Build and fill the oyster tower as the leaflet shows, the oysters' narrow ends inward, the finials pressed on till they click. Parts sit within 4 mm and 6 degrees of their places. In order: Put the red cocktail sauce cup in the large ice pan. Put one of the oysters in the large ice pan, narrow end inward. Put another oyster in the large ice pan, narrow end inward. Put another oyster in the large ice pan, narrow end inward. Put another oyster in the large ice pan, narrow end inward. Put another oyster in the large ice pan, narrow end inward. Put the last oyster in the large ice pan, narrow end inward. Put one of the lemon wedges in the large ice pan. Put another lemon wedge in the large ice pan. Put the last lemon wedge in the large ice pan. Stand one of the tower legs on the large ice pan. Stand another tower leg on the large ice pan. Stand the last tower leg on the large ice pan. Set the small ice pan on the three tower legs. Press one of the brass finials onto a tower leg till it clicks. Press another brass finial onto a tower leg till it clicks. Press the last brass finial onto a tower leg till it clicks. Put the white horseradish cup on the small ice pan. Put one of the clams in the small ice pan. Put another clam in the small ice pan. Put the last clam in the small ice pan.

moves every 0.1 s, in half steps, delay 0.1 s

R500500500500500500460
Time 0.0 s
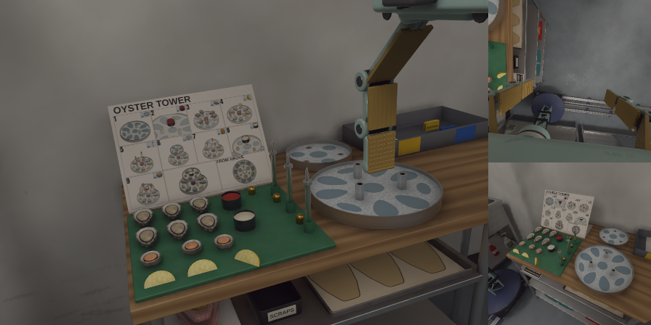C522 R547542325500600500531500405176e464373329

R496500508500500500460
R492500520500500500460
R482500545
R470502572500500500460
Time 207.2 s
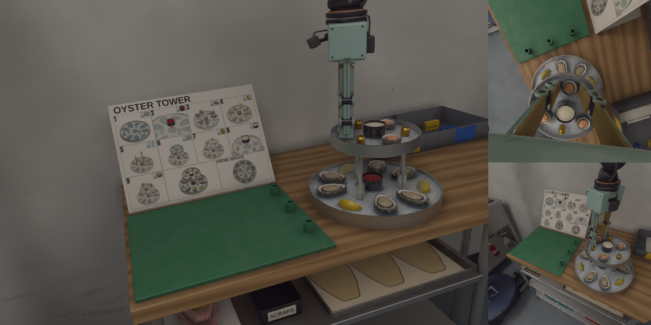C522 R562572484500600500518500598052e488430412

R491426493
R476412481
R462418471
R453442462
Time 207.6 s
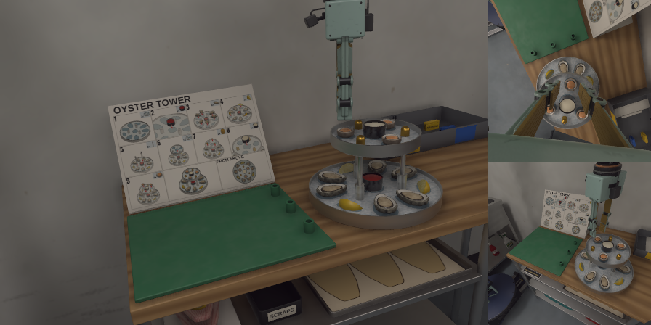C522 R560559482501600500518499598052e484421408

R450466460
R459488468
R471496476
R485502488
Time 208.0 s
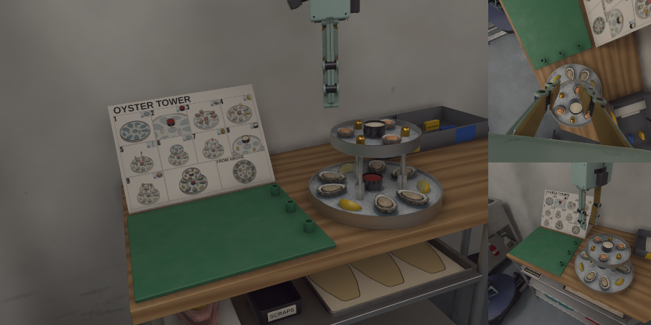C522 R550550474501600501518499598052e476408401

R492502494
hold
hold
hold
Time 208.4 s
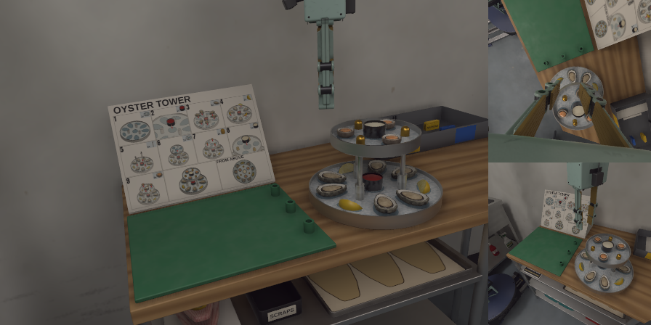C522 R548550473501600500518500598052e475407400

hold
hold
hold
hold
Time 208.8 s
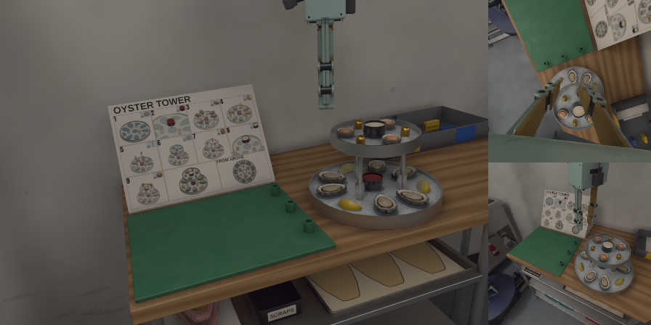C522 R548550473500600500518500598052e475407401

hold
hold
hold
hold
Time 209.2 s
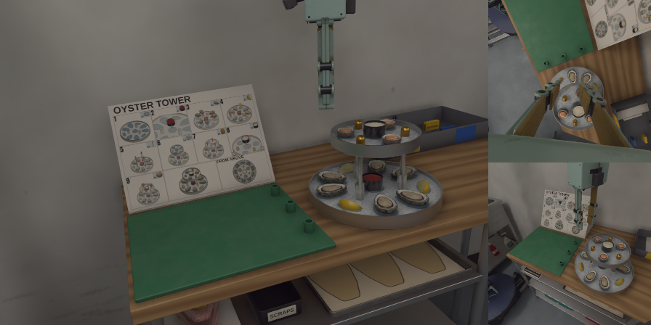C522 R548550473500600500518500598052e475407401

hold
hold
hold
hold
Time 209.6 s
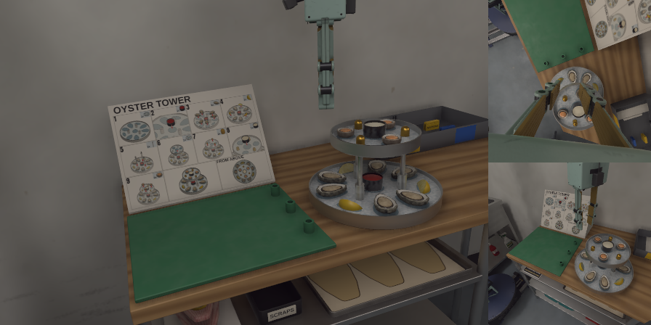C522 R548550473500600500518500598052e475407401

done
